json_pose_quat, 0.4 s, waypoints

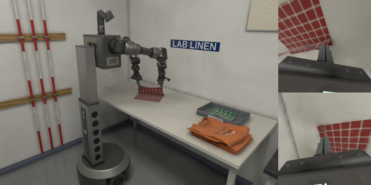R 658 -166 119, 31 25 -92, -79 -48 -39, 2. L 518 56 117, 24 1 -97, -2 100 1, 1. Base. Camera -797 -1552 736, 60 73 -32, 77 -63 1
{"right": {"position": [0.658, -0.166, 0.119], "rotation": [0.186, -0.856, 0.477, -0.075], "gripper": 0.002}, "left": {"position": [0.518, 0.056, 0.117], "rotation": [0.120, -0.010, 0.993, 0.005], "gripper": 0.001}, "base": [0.000, 0.000, 0.000]}

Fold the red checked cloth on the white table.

{"right": {"position": [0.658, -0.166, 0.120], "gripper": 0.000}, "left": {"position": [0.518, 0.056, 0.118], "rotation": [0.119, -0.008, 0.993, 0.004], "gripper": 0.000}}
